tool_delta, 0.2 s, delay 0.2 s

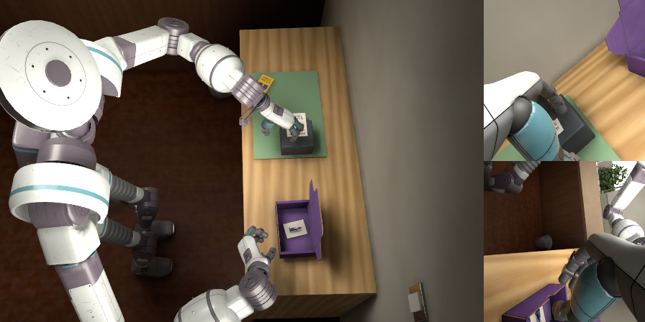R 33 1451 365, 51 76 40, -62 0 79, 31, tips 22 33 153, 30 84 155, 6 84 154. L 93 1465 777, 1 100 0, -98 1 18, 74, tips 21 -11 153, 30 -105 155, 5 -105 155. Base. Camera 2393, -3 91 42, 100 3 0

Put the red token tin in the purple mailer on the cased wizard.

R500500500500500500499t500499500i500500500m499500501 L450515501499499465501t500500500i500500500m500500500 B500500500
